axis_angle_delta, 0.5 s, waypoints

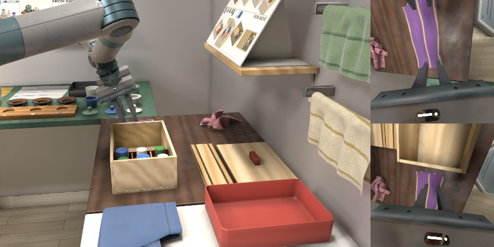R 528 122 63, 34 0 -94, -94 0 -34, 27. L 524 289 62, 34 0 -94, -94 0 -34, 27. Base. Camera 476 -1122 532, 18 92 -35, 98 -19 0

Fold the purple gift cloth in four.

right position: 7.8 0.4 -1.3; rotation: 0.00 1.00 0.00 18.3; gripper: 2.3
left position: 7.8 0.0 -1.3; rotation: 0.01 1.00 0.00 18.6; gripper: 2.3
base: 0.0 0.0 0.0
